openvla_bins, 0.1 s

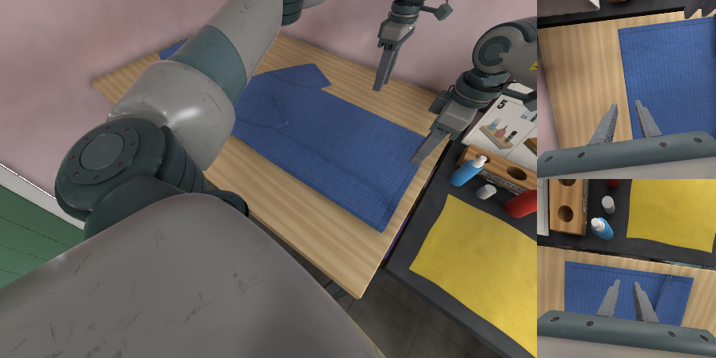R 374 -58 565, 0 56 83, -65 63 -43, 30. L 346 -295 700, 6 63 77, -64 62 -46, 40. Base. Head 53 56. Camera 520, 0 -56 -83

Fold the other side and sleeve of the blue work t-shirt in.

128 128 128 128 128 128 59 127 125 129 131 126 130 80 128 128 128 128 128
